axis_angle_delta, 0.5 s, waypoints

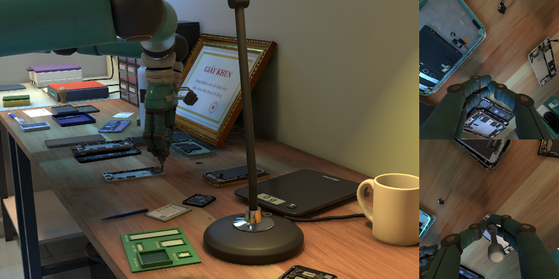R 517 -112 62, 0 0 -100, -74 -67 0, 4, tips 0 -10 145, 12 9 146, -12 13 145. L 563 42 38, -28 -12 -95, -70 -65 29, 0, tips 0 6 145, 12 -4 146, -12 -3 146. Base. Camera 71 -1256 391, 43 87 -25, 89 -45 -2

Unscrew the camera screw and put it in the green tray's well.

right position: 0.0 0.0 -0.2; rotation: -0.46 0.14 -0.88 0.1; gripper: 0.0; thumb: 0.0 1.9 -1.0; index: 0.0 -0.9 -0.4; middle: 0.0 -2.0 -0.9
left position: 0.0 0.0 0.0; thumb: 0.0 -0.2 -0.1; index: 0.0 0.2 -0.1; middle: 0.0 0.2 0.0
base: 0.0 0.0 0.0
